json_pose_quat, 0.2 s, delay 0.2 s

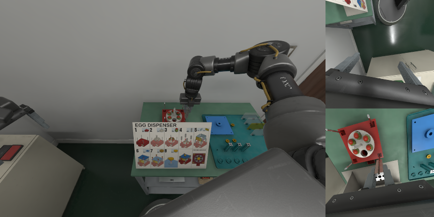R 528 -361 227, 0 0 -100, -38 -92 0, 20. L 430 280 461, 0 0 -100, -71 71 0, 110. Base. Camera 124 -30 774, 63 -26 -73, -38 -93 0
{"right": {"position": [0.528, -0.361, 0.227], "rotation": [0.000, -0.981, 0.196, 0.002], "gripper": 0.020}, "left": {"position": [0.430, 0.280, 0.461], "rotation": [0.001, 0.383, -0.924, -0.001], "gripper": 0.110}, "base": [0.000, 0.000, 0.000]}

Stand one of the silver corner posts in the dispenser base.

{"right": {"position": [0.528, -0.360, 0.217], "gripper": 0.000}}
